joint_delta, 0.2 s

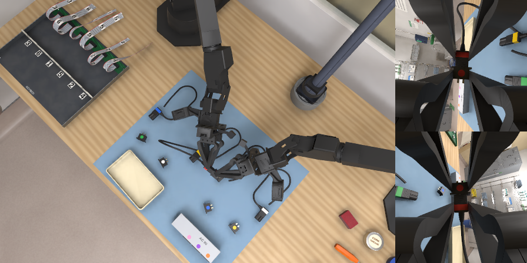R joints 58 12 119 53 -27 65, 395 -67 978, 75 53 -40, 47 0 88, 19. L joints 67 26 95 90 -34 33, 392 -25 980, 79 -44 -43, -48 0 -88, 22. Camera 521 10 1817, -20 -18 -96, -69 73 0

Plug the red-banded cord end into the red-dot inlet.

R500500500498501502490 L500500500501499500528
